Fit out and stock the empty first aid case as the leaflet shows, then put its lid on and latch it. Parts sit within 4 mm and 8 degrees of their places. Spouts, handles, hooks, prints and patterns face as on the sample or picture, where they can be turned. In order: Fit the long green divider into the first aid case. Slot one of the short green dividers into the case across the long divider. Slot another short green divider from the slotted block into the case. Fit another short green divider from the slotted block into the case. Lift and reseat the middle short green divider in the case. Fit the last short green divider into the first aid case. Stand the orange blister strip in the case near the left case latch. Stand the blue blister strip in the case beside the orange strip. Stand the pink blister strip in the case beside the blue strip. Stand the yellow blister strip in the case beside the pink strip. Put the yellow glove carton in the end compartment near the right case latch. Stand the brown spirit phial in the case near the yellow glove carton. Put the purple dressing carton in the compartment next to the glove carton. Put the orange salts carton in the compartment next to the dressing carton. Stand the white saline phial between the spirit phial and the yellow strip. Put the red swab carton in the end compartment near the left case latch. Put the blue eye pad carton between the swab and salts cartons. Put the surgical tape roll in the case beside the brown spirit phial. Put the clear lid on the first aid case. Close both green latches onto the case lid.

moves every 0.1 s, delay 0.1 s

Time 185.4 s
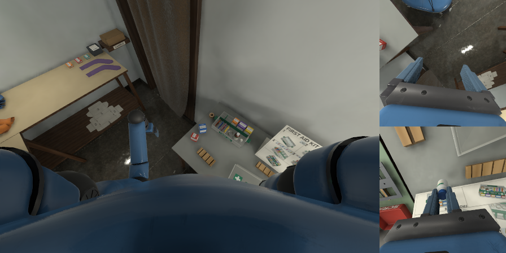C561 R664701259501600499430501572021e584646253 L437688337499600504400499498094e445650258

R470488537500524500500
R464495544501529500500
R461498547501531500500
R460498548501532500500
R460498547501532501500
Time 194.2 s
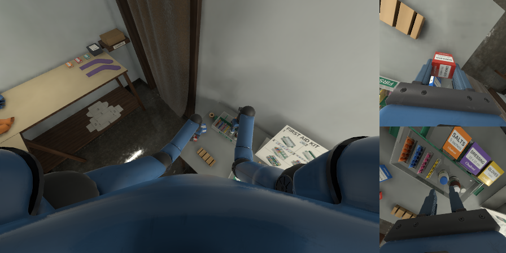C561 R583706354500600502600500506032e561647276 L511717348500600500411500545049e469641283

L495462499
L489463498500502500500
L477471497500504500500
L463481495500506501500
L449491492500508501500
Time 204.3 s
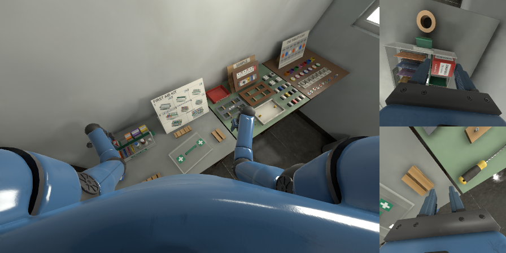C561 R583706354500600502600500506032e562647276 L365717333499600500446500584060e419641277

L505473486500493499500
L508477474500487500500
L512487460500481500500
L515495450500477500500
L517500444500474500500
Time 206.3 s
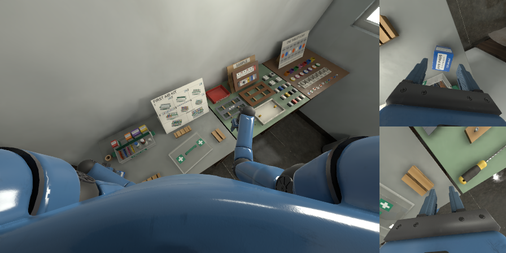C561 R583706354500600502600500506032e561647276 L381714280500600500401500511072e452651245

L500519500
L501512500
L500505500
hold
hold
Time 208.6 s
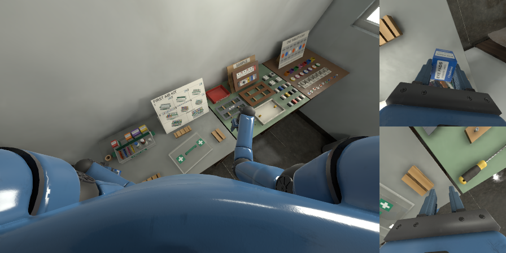C561 R583706354500600502600500506032e561647276 L381705281500600500400500508049e453650245

L498478520500478499500
L496488528500469499500
L496495535500463500500
L497498538500460500500
L497498538500459500500
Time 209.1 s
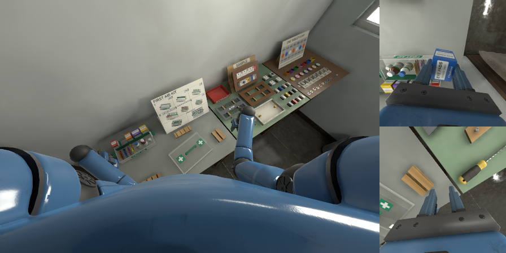C561 R583706354500600502600500506032e562647276 L380696295500600500410500456049e445651249

L496498538500458500500
L496498538501458500500
L496498538501459500500
L497498538501458500500
L497497538501458500500
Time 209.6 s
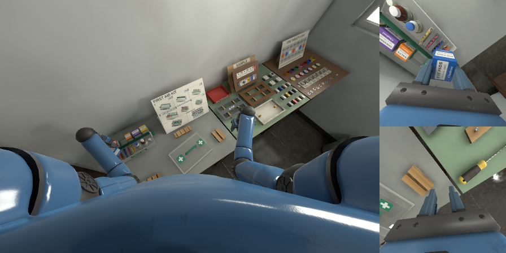C561 R583706354500600502600500506032e562647276 L378695317500600500469500405049e435649260

L497498537500459500500
L496499536500460500500
L497502533501463501500
L498506526501471501500
L498510518501480500500
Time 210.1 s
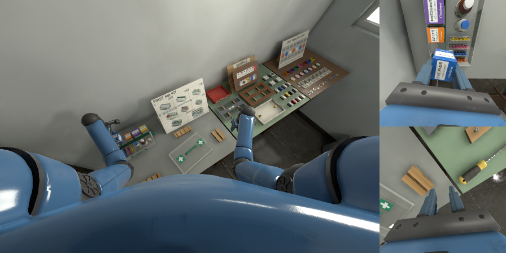C561 R583706354500600502600500506032e562647276 L377696336499600499541500409049e426645273

L499511509501489500500
L500509503
L500505500
L500501499500500500500
hold
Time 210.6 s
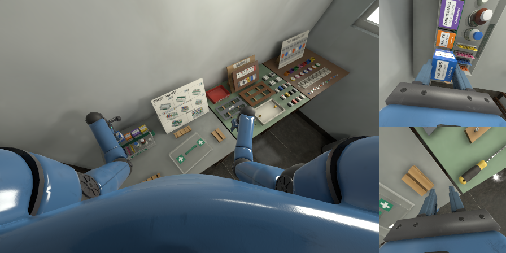C561 R583706354500600502600500506032e562647276 L376701340499600500554500416049e425643277

hold
L499503501
L499507502
L499513501
L500519500
L500518500
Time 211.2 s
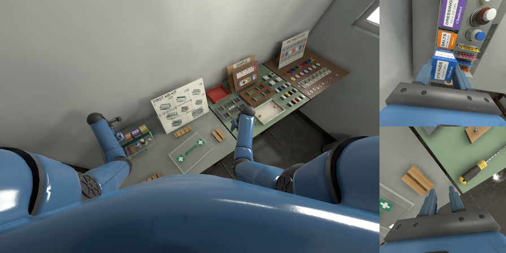C561 R583706354500600502600500506032e562647276 L376704341499600500554500416049e424643277

L500513500
L500511500
L500512500
L500514500
L500515500
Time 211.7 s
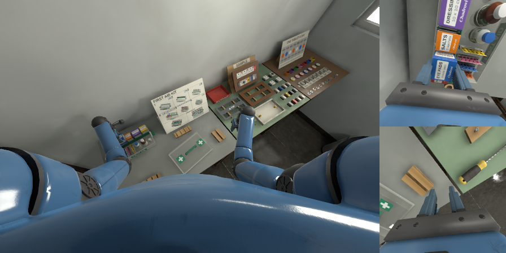C561 R583706354500600502600500506032e562647276 L376712341499600500554500416049e424643278

L500514500
L500512500
L500508500
L500504499
hold
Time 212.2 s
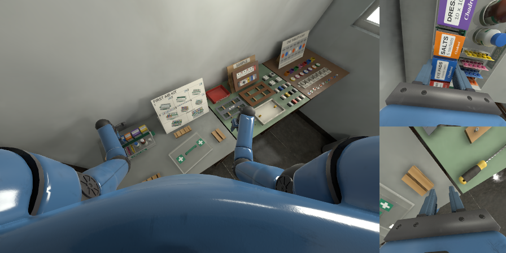C561 R583706354500600502600500506032e562647276 L376720341499600500554500416049e423642279

hold
hold
L500500500500500500511
hold
hold
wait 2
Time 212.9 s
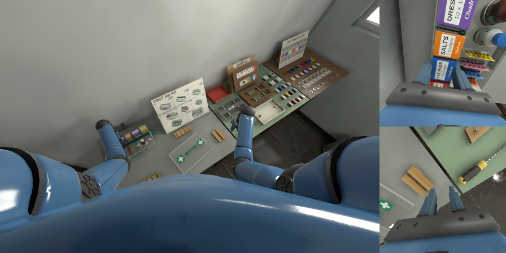C561 R583706354500600502600500506032e562647276 L376720341499600500554500416056e423642279

hold
L500498500
L500493500
L500487500
L500477499500502500500
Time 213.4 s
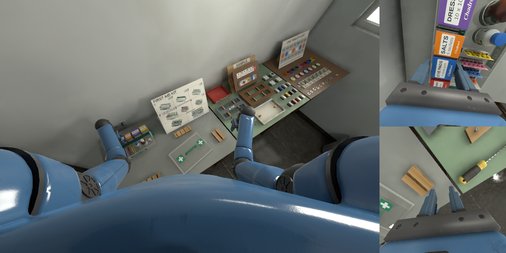C561 R583706354500600502600500506032e562647276 L376718341499600500554500416060e423642279

L499470498500505500504
L497472495499513500500
L495479492499522500500
L492489490500532499500
L490498488500539499500
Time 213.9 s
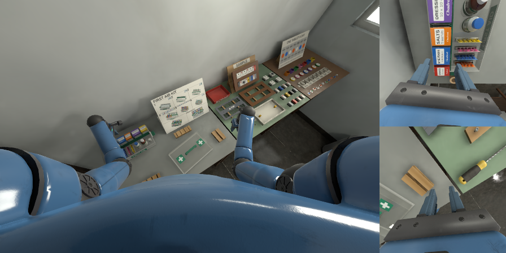C561 R583706354500600502600500506032e561647276 L374705338499600500530500405064e424643276

L490501486499543500500
L490501486500544500500
L490501485500544500500
L490502485500544500500
L490502486499543500500
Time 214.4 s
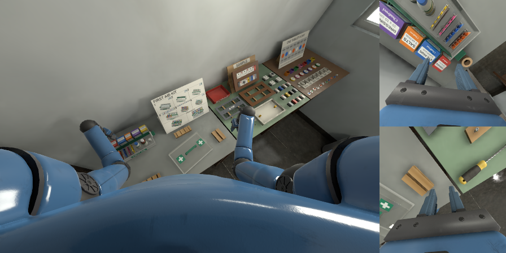C561 R583706354500600502600500506032e562647276 L368705330500600500450500414064e423644273

L490501486499543500500
L490501486500544500500
L490502486500544500500
L490502486500544500500
L490501486500544500500
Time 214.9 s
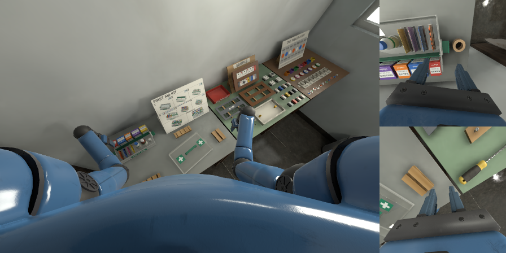C561 R583706354500600502600500506032e562647276 L362707322500600500401500488064e422645269

L490501486500544500500
L489501486500544500500
L490502486500544500500
L490502486500542501500
L492505488500536501500
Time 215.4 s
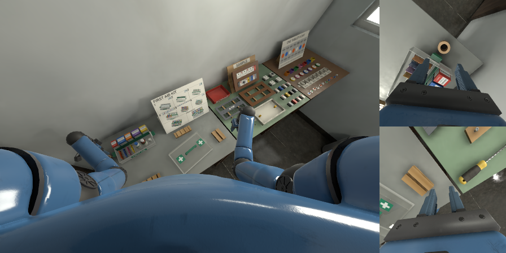C561 R583706354500600502600500506032e562647276 L357707315500600500420500560064e421645267

L493508491499529500500
L496509494499518500500
L498507497500509500500
hold
hold
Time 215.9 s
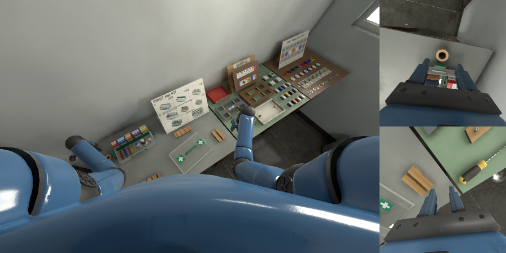C561 R583706354500600502600500506032e562647276 L354711311500600500448500586064e420645266

L500500500
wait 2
L500505500
L500511499
L500519499
L500525499
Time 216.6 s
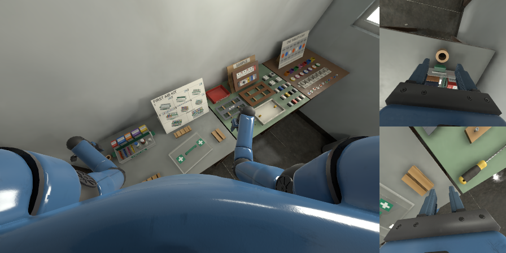C561 R583706354500600502600500506032e562647276 L354714311500600500448500586064e419645267

L500527498
L500525498
L500522499
L499518500
L500512500500500501500
